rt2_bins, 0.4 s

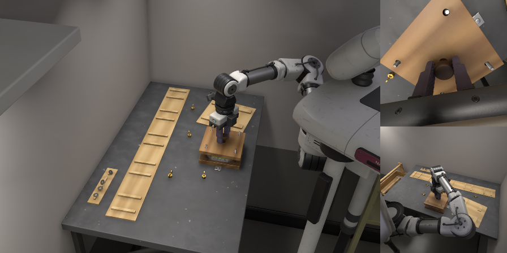R 558 100 77, -1 -1 -100, 10 -99 1, 29. Base. Camera -222 960 987, 60 -53 -60, -66 -75 1

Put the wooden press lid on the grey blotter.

0 128 128 126 125 132 128 158 128 128 128
